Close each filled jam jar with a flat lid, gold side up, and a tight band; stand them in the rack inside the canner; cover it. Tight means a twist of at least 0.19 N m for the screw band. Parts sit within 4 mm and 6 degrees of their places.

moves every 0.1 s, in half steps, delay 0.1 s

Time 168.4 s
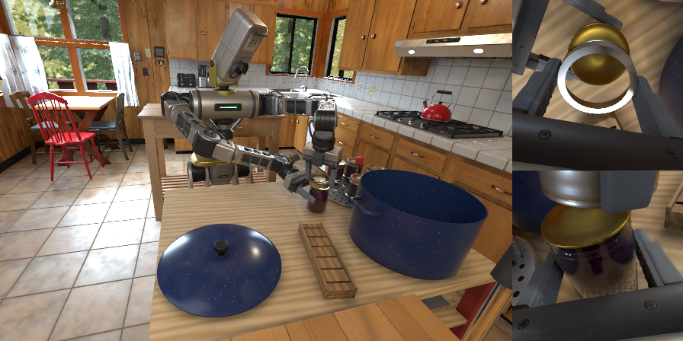C524 R563602436565526428426500433067e461565459 L559586435512598517583500444070e569535496

L507522513
L509520513
L507512510
L505506511500500503500
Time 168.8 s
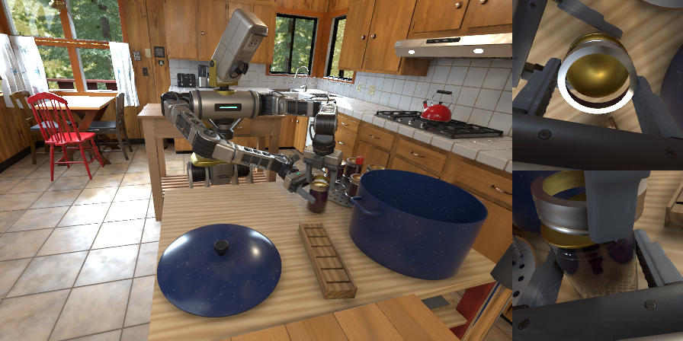C524 R563602436565526428426500433067e461565459 L561590438512598517583500444070e571536498

L507504510495498504500
L504504505490500507500
L501504502487500509500
L500506500482500513500
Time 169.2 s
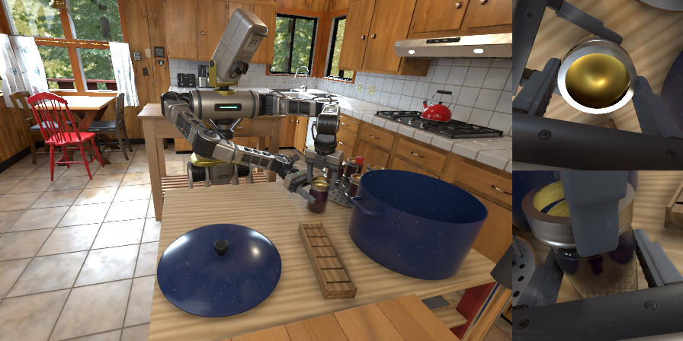C524 R563602437565526428426500433067e461565459 L562591439507599511583500444070e576537503

L500510500481500514500
L499512498485500511500
L498514497494508505500
L499510498497546502500
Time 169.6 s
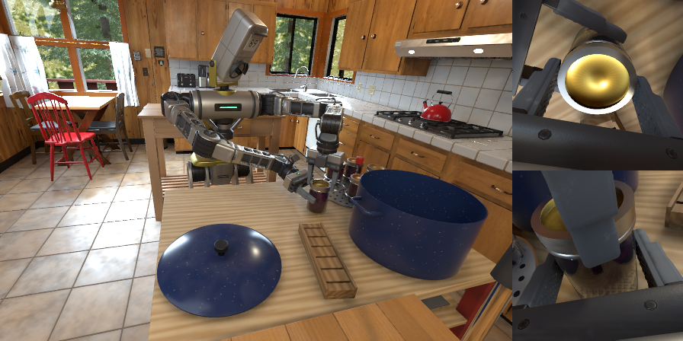C524 R563602437565526428426501433067e461565459 L561593439500600501582500442070e580539508

L500508497498586501500
L500508497500606500500
L500508497500610500500
L500506497500612500500
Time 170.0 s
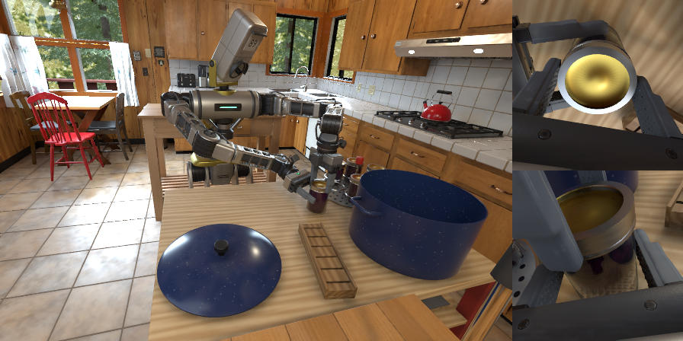C524 R563602437565526428426501433067e461565459 L561593439500600500513500401070e581540508

L499506498500612500500
L499506498500610500500
L499506498500610500500
R500500500500498503500 L499506498500612500500
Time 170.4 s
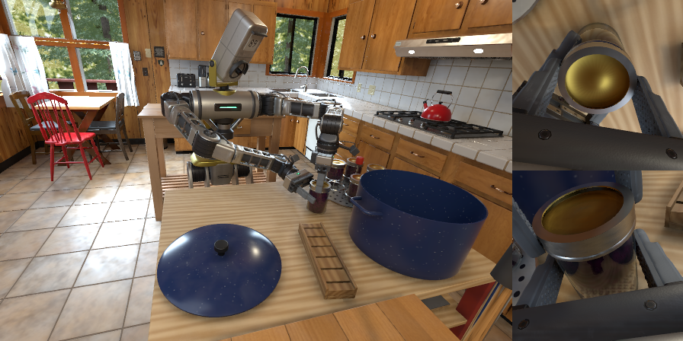C524 R563602437565526428426501433067e461565459 L561593439500600500445500417070e580541508

R500500500500496503500 L499506498500612500500
R500500500498490501500 L499504498500610500500
R500500500498486501500 L500504500500610500500
R500500500498484501500 L500504500500612500500
